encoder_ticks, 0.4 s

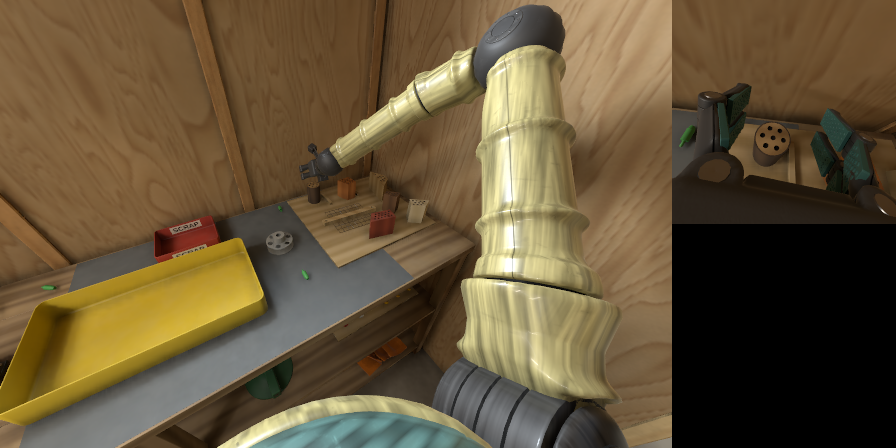R joints 138 38 15 102 31 29 116, 925 -430 155, 84 -13 -53, -16 -99 -1, 81. Torso joints 602. Base. Head -31 39. Camera 123 -46 601, 66 -40 -63, -52 -85 0
3613,2483,2219,3211,2405,2376,3372,81,602,0,0,2048,1690,2493

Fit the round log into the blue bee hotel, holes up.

3541,2499,2258,3184,2362,2398,3385,69,602,0,0,2048,1690,2493
